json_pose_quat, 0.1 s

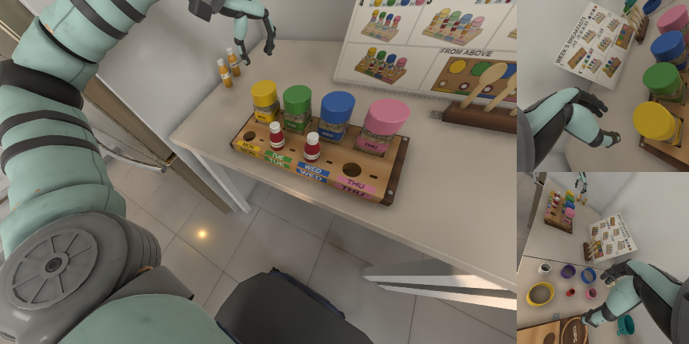R 506 -503 1091, 0 0 -100, 68 74 0, 64, tips 12 1 105, 18 78 105, 4 78 105. L 587 295 966, 5 6 -100, -85 52 -1, 39, tips 13 -13 105, 18 -65 106, 3 -65 105. Base. Head 33 40. Camera 253 46 1149, 35 42 -84, 51 -84 -20
{"right": {"position": [0.506, -0.503, 1.091], "rotation": [0.002, 0.362, 0.932, 0.001], "gripper": 0.064, "thumb": [0.012, 0.001, 0.105], "index": [0.018, 0.078, 0.105], "middle": [0.004, 0.078, 0.105]}, "left": {"position": [0.587, 0.295, 0.966], "rotation": [0.038, -0.490, 0.871, 0.015], "gripper": 0.039, "thumb": [0.013, -0.013, 0.105], "index": [0.018, -0.065, 0.106], "middle": [0.003, -0.065, 0.105]}, "base": [0.000, 0.000, 0.000], "head": [0.578, 0.702]}

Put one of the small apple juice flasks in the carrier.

{"right": {"position": [0.505, -0.503, 1.091], "rotation": [0.001, 0.362, 0.932, 0.001]}, "left": {"position": [0.634, 0.334, 0.967], "rotation": [0.057, -0.585, 0.809, 0.031]}}
